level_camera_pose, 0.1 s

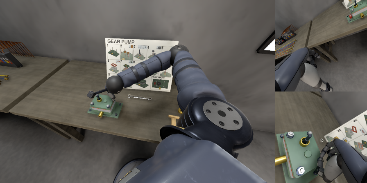R -157 471 372, 0 100 0, -49 0 87, 3, tips 19 33 107, 19 58 109, 7 45 63, -10 43 56, -22 42 51. L -530 324 -83, 0 100 0, 22 0 -98, 66, tips 15 10 124, 15 -99 125, 6 -44 75, -10 -40 67, -21 -39 60. Base. Head -42 48. Camera 1417, 0 74 67, 100 0 0
R461618343500600500451500587003t500500500i500500500m500500500r500500500l500500500 L368581229500600500522500402066t500500500i500500500m500500500r500500500l500500500 B500500500 E500500

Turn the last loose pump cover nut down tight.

R461618343500600500451500587004t500498500i499502500r500499500l501500500 L371582235500600500528500404047t500487500i500515492r500500498
